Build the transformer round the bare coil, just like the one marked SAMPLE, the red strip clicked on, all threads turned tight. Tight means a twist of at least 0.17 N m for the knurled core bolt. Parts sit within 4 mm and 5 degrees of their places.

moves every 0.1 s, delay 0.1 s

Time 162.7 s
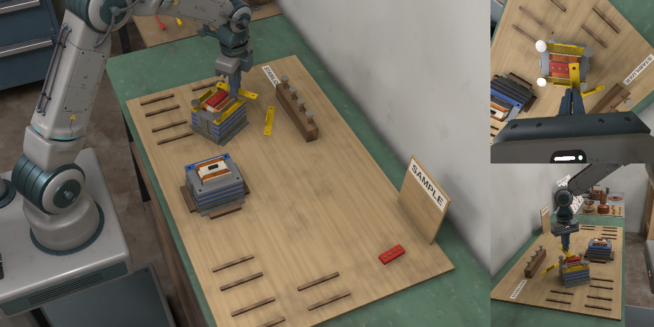C549 R493747522501600500536499593002e432643472

R491504430499475500500
R492505430499475500500
R493505430500475500500
R493505430500474500500
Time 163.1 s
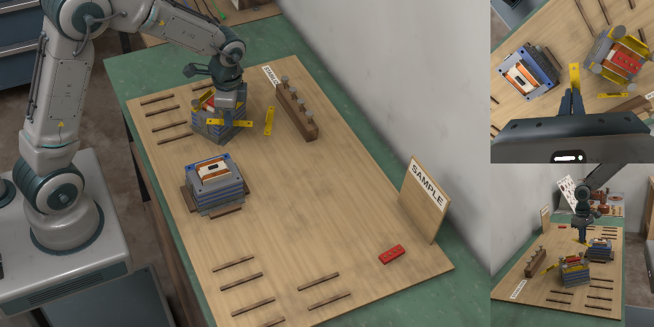C549 R490749494501600500501500600002e427636457

R492506432499475500500
R492506437499477500500
R494506452499482500500
R497506468499488500500
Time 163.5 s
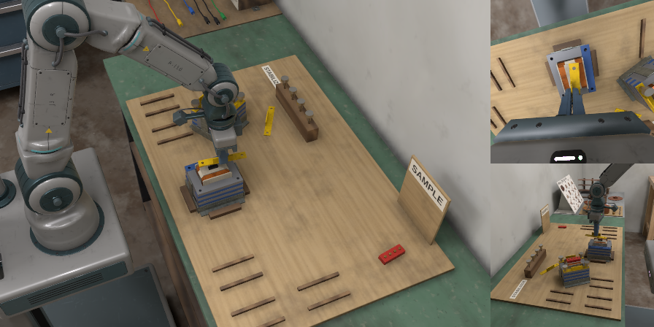C549 R486751467500600501468499595002e422634447

R499505485499494500500
hold
hold
hold
